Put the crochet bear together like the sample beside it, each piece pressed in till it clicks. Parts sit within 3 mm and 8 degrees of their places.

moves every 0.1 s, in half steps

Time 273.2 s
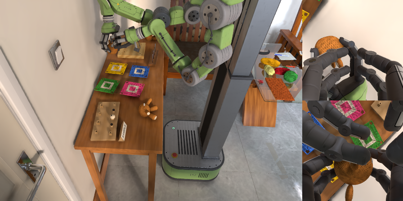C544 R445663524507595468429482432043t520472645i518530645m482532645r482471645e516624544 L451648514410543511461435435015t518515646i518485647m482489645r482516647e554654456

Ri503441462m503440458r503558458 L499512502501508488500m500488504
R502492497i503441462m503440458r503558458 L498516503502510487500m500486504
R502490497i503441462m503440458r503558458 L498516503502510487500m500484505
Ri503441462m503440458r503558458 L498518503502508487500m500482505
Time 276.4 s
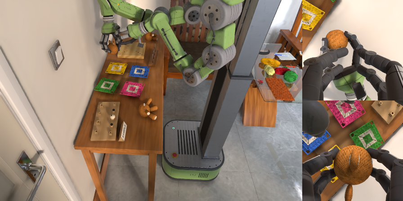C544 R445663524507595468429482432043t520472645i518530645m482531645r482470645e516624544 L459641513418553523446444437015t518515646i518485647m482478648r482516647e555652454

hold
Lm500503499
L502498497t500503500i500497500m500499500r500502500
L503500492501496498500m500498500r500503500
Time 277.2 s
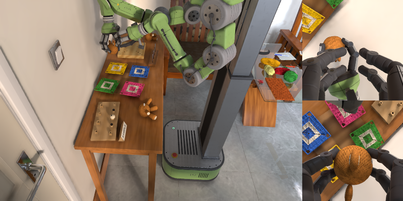C544 R445663524507595468429482432043t520472645i518530645m482531645r482470645e516624544 L459643509419556519448448432021t518518646i518482647m482481646r482519647e555652453

R516504492502492501500 L495528432511470481500
R529512484503484502500 L495530428512468479500
R542520476505478506500 L495532428512468477500
R555526468507470507500 L494530427512468477500
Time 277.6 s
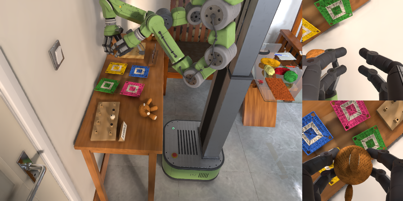C544 R450666521508595471437483424043t520472645i518530645m482531645r482470645e520626542 L457650492427568506459463417021t518518646i518482647m482481646r482519647e554652452

R561530463508466506500 L494528427511468478500
R566530459508462506500 L494530427511468478500
R566532459508462506500 L493532428511468478500
R567532462508462506500 L493530428511468478500
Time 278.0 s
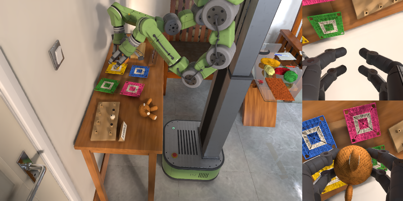C544 R463672513510597479460485410043t520472645i518530645m482531645r482470645e531631538 L455657477438578497475476406021t518518646i518482647m482481646r482519647e552651451

R567532462508464506500 L493530428511468478500
R567532462508464506500 L494530427511468478500
R567532462508462506500 L494530427511468478500
R565532461510462507500 L494530427512468479500
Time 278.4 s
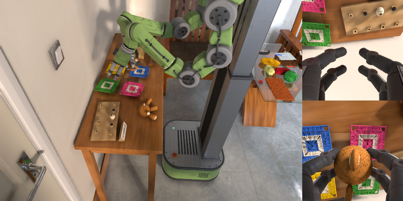C544 R477679505509599488486490402043t520472645i518530645m482531645r482470645e543635536 L454664461453588491494487401021t518518646i518482647m482481646r482519647e547650450

R565534461510464507500 L493530428512468479500
R568534460508464506500 L493530428511470478500
R568532460506464505500 L493530428511470478500
R567532462508462506500 L493530428511468478500
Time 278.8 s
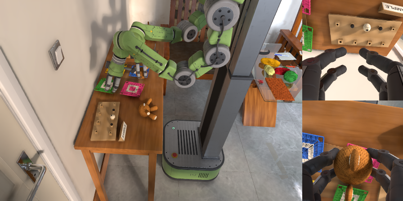C544 R490686497506600497512496401043t520472645i518530645m482531645r482470645e553639536 L452671446469595491514495401021t518518646i518482647m482481646r482519647e539648447

R566534463508462506500 L494530427511468478500
R568536463508464506500 L492530425511468478500
R566540463507464507500 L494530427512468479500
R555556471506470505500 L494534427512470479500
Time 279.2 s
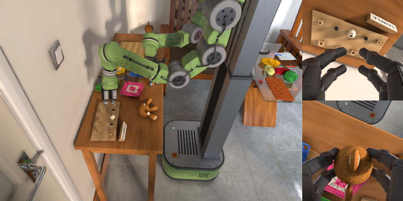C544 R504694489501600505539504408043t520472645i518530645m482531645r482470645e560642537 L451678431487599494537499407021t518518646i518482647m482481646r482519647e530645442

R540570479503478502500e517512507 L494538429511470478500e474492481
R521568488 L494548444507476483500
R510552497 L495554462505484489500
R502532501499500502500 L498546482504492495500
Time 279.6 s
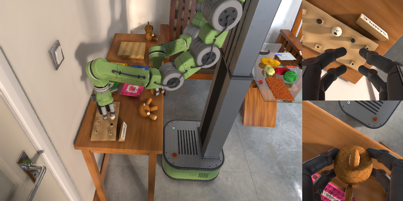C544 R509706486499600507547506412043t520472645i518530645m482531645r482470645e562645538 L450686420499600499551500414021t518518646i518482647m482481646r482519647e523643436

R502516504 L502530497
R503506502 L503512502
L503502502
hold
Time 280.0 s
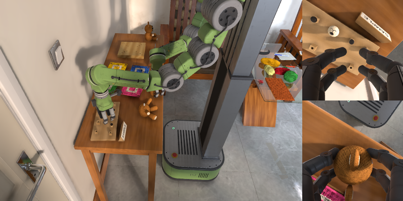C544 R508709486498600507548507412042t520472645i518530645m482531645r482470645e562646538 L450692418500600500553500415021t518518646i518482647m482481646r482519647e523644436

hold
R503502502t498536483i500449472m500447472r500551472
R503500502t499515496i500477494m500477494r500523494
Rt500499500i500500501m500500501r500500501
Rt500499500i500501500m500501500r500499500
